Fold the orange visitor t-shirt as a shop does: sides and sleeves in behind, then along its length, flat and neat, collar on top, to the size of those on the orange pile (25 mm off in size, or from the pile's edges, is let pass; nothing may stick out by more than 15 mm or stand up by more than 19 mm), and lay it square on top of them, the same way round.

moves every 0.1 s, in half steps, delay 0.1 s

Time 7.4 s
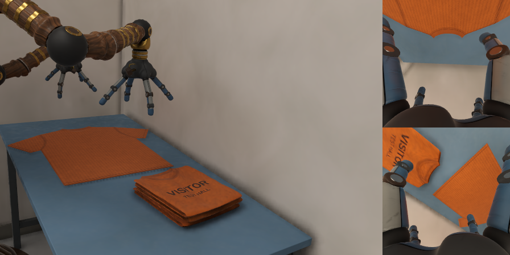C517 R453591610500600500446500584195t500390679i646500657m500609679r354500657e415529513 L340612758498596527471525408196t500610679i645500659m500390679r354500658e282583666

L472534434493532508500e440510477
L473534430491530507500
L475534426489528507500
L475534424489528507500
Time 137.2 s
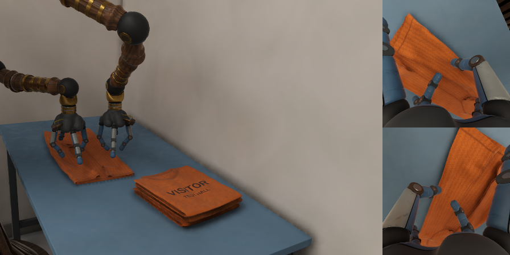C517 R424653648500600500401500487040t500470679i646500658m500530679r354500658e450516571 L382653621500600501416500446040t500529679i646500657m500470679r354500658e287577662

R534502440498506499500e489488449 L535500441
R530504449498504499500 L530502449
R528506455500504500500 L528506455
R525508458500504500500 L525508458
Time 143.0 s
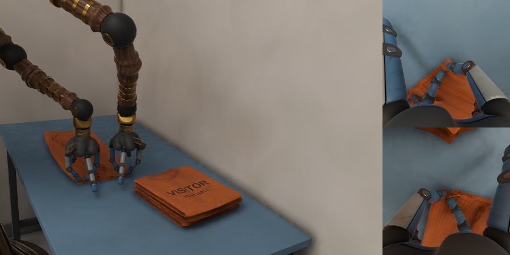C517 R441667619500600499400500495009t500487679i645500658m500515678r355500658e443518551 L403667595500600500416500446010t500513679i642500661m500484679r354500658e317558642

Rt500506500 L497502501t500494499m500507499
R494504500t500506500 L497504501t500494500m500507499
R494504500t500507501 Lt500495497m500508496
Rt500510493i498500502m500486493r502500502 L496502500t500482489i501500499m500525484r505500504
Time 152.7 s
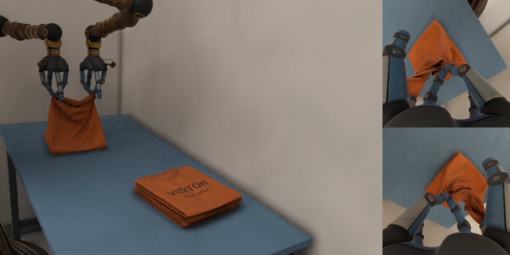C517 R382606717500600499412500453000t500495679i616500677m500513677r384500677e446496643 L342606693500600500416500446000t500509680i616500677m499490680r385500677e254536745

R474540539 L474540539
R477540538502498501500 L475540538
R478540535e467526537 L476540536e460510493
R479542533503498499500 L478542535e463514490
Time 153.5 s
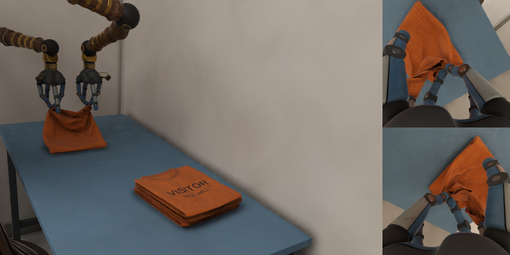C517 R373626734500600499413500450000t500495679i616500677m500513677r384500677e431509659 L332626709500600500416500446000t500509680i616500677m499490680r385500677e236539744

R486542520503498499500 L485542522
R488542519503496499500 L486542520
R489542517500496500500e466524521 L487542518
R489540517e466522521 L490542515
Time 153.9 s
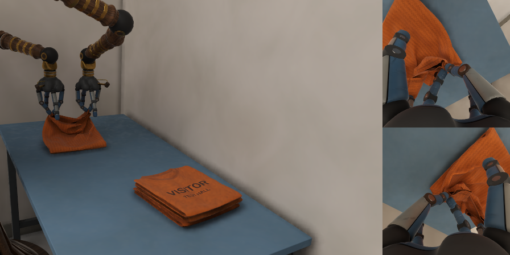C517 R370636739500600499415500448000t500495679i616500677m500513677r384500677e424516663 L329636715500600500416500446000t500509680i616500677m499490680r385500677e232541742

R490540515503498499500e468526518 L490540515
R492538514503496499500e469526514 L491538514
R494534511e470524512 L492534510
R495530507e473524509 L495530509
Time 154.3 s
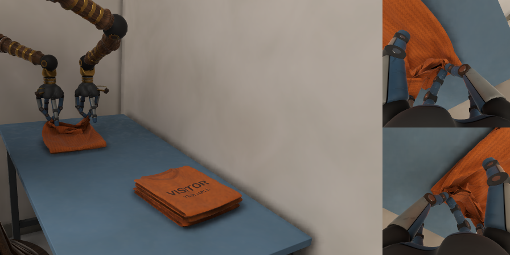C517 R368646744500600499416500446000t500495679i616500677m500513677r384500677e416523668 L327646719500600500416500445000t500509680i616500677m499490680r385500677e230543740

R493526506e477518509 L495526507
R494524504 L496524505
R497520503 L495522502
R497518501 L497520501e507500498
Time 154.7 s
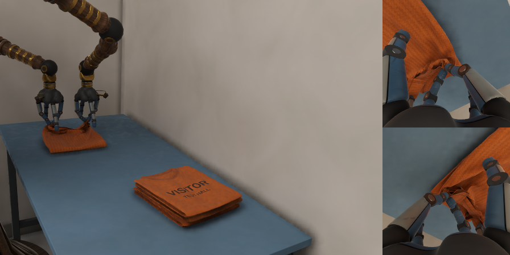C517 R367652745500600499416500446000t500495679i616500677m500513677r384500677e413525669 L326652721500600500416500445000t500509680i616500677m499490680r385500677e230544739

R497518501 L497516501e508500501
R498516499 L497514501
R498510499 L498512499
R500504500
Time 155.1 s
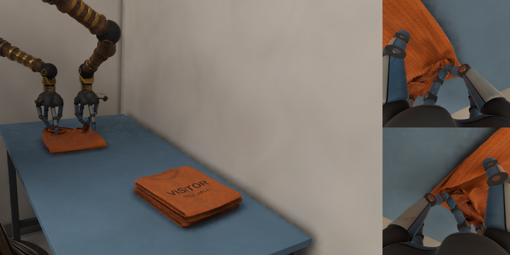C517 R366656746500600500416500446000t500495679i616500677m500513677r384500677e410528670 L325656721500600500416500446000t500509680i616500677m499490680r385500677e231545738

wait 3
L501500498
hold
R502498494
R504498495
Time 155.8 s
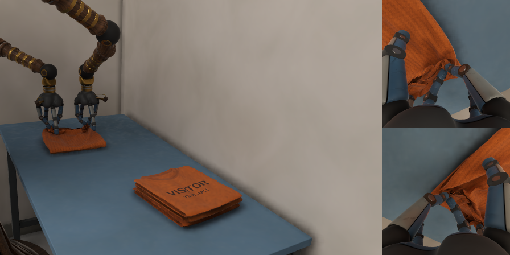C517 R366656746500600500416500446000t500495679i616500677m500513677r384500677e410529669 L326656721500600500416500445000t500509680i616500677m499490680r385500677e231546738

hold
R501498496
hold
hold
R497498501 L497498501500502500500
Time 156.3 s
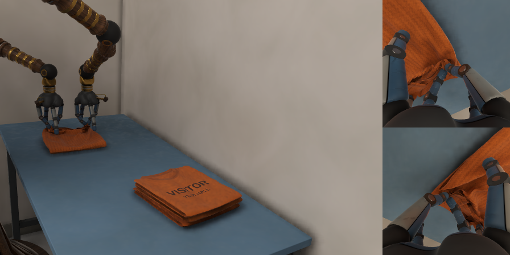C517 R367656746500600500416500446000t500495679i616500677m500513677r384500677e410529669 L325656721500600500416500445000t500509680i616500677m499490680r385500677e231546738

R495498507 L494498504
R496498511 L492498505
R494498511 L491500507
R495498509 L493500506
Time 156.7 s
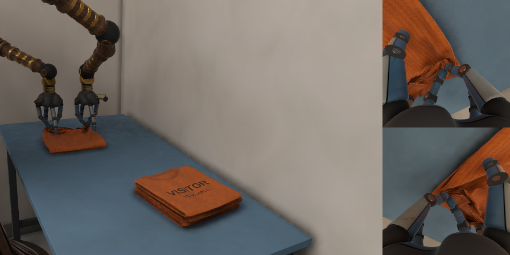C517 R366656747500600500416500446000t500495679i616500677m500513677r384500677e408529670 L324656722500600500416500446000t500509680i616500677m499490680r385500677e230545739

R496498509502500501500 L493500506
R497500507 L494502504
R496502505 L496502505
R497502503 L497500503
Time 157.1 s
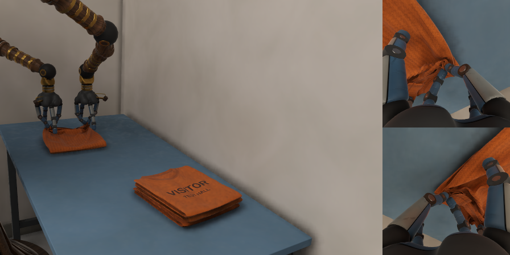C517 R365656750500600500416500446000t500495679i616500677m500513677r384500677e406529672 L323656724500600500416500446000t500509680i616500677m499490680r385500677e228544739

hold
hold
hold
hold
L501500496
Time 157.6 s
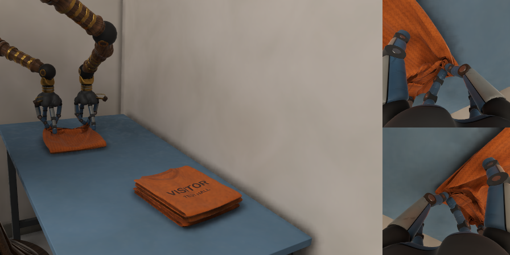C517 R365657751500600500416500446000t500495679i616500677m500513677r384500677e405530672 L322657725500600500416500446000t500509680i616500677m499490680r385500677e228544739

L504500495
L504498495
hold
hold
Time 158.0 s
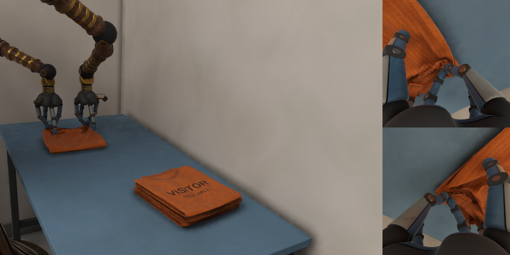C517 R365657751500600500416500446000t500495679i616500677m500513677r384500677e405530672 L323657724500600500416500446000t500509680i616500677m499490680r385500677e229545739

R501498498m500462470 L496498499
Rt500521483i505500497m500469477r495500497 Lt500476482i505500497m501535472r494500497
R502496501t500500494i517500491m500490492r483500491 L496498500t500496493i517500491m501510489r484500491
Rt500487498i522500486m500510500r478500486 L494498500t500515499i521500488m501488498r475500484
R502496501499500502500t500481501i520500486m500516503r480500486 Lt500518500i519500488m501483500r481500488
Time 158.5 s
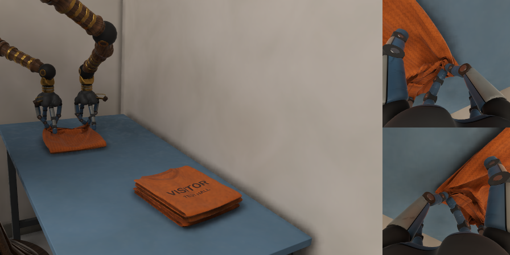C517 R365657751500600500416500446000t500493678i623500674m500512676r377500674e405530672 L322657725500600500416500446000t500509679i623500674m499490679r378500674e228544739

R502496501t500479503i515500488m500518505r485500488 L496498499t500519502i511500491m501480503r488500492
R502496501t500489502i508500494m500509503r492500494 L496496499t500507501i506500495m500490502r493500495
R502494501t500498500i505500497m500502500r495500497 L497494497t500501500i505500496m500497501r495500496
R502490501t500502500m500499500 L497490497t500498500m500501500
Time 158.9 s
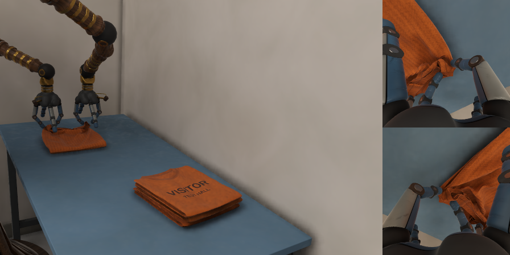C517 R365656752499600500416499446037t500471679i644500659m500528679r356500659e405530672 L321656725500600500416500446038t500529679i639500664m500472679r357500660e227544739

R502488501 L497488497i505500496
R503486499 L497486497i503500497m500501500r499500499
R503482497 L498484495
R503476497e506484507 L498478493i503500497
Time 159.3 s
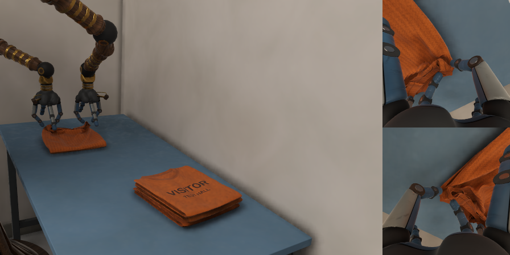C517 R366654752499600500416499446034t500473679i645500658m500527679r355500658e406528672 L321654725500600500416500446035t500527679i644500660m500473679r355500658e226543739

R502470494 L501472492
R505468493 L502468490
R505468491 L502466488
R509462486498502499500 L506464483e508486512
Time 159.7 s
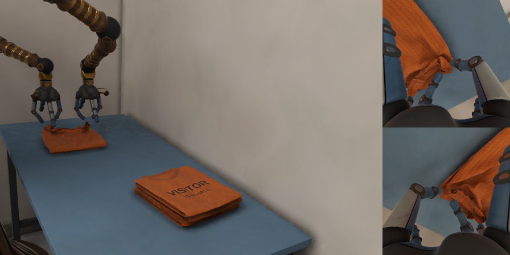C517 R367648752499600500416499446034t500473679i645500659m500527679r355500659e410524672 L321648723500600500416500446034t500527679i643500660m500473679r354500658e224541740

R512458481498506499500 L511460476
R517458479500508500500 L513458471
R518460475500510500500 L515460467
R518464470500512500500 L517464466
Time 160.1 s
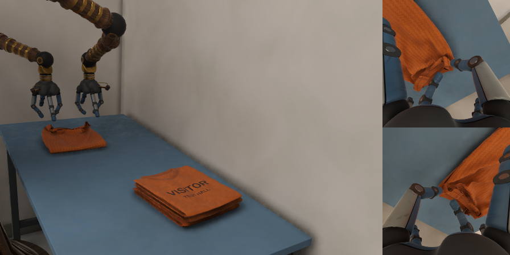C517 R369640749500600500414500449034t500473679i645500659m500527679r355500659e417520669 L322640719500600500416500446034t500527679i643500660m500473679r354500658e226539742

R520468469499512502500e531480482 L518470464
R523474468497510501500 L519474462
R524476464498510499500 L519476462
R526478461500512500500 L522480459
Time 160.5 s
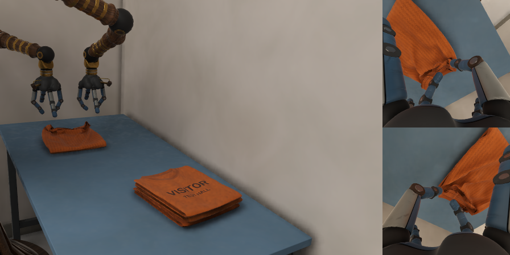C517 R374633742500600500410500457034t500473679i645500659m500527679r355500659e425515664 L326633712500600500416500446034t500527679i643500660m500473679r354500658e230540742

R525482462500512500500 L521484461
R514490475 L513490473
R504496491497502501500
hold
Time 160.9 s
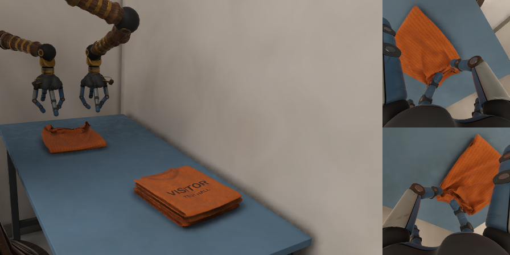C517 R379629735500600501407500464034t500473679i645500659m500527679r355500659e431513657 L331629704500600500416500446034t500527679i643500660m500473679r354500658e235542741

hold
hold
hold
R496526494503496499500 L506524502e509502499
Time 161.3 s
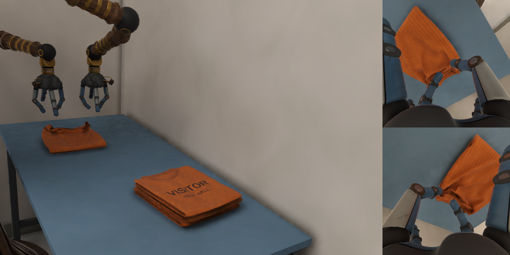C517 R379629735499600499407499464034t500473679i645500659m500527679r355500659e431513657 L330629704500600500416500446034t500527679i643500660m500473679r354500658e235542741

R490552492503490499500 L511550506e514510492
R488560491501488498500 L510558508e513516488
R489554494501490498500 L509554510e511516489
R489548494500490500500 L507548509
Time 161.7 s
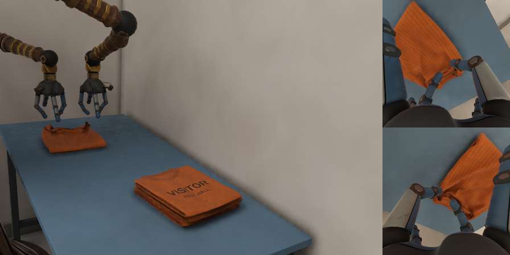C517 R378638734500600500409500459034t500473679i645500659m500527679r355500659e428518658 L332638706499600500416499446034t500527679i643500660m500473679r354500657e237544740

R491542495500492500500 L505542508
R489538494503492499500 L506536507
R491532496503492499500 L504532506
R491528496500494500500e481514512 L503528508
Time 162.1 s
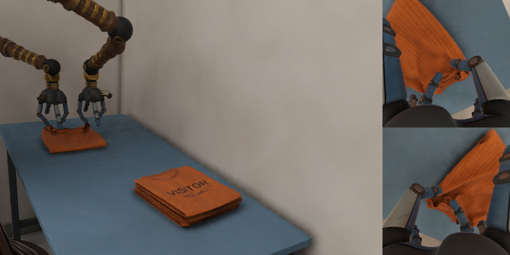C517 R375650734500600500412500452034t500473679i645500659m500527679r355500659e423525659 L334650708500600500416499446034t500527679i643500660m500473679r354500657e240548737

R490526498500494500500 L503526510
R489524500502494501500 L503524510
R489522502502494501500 L501522509
R489516502 L499516508
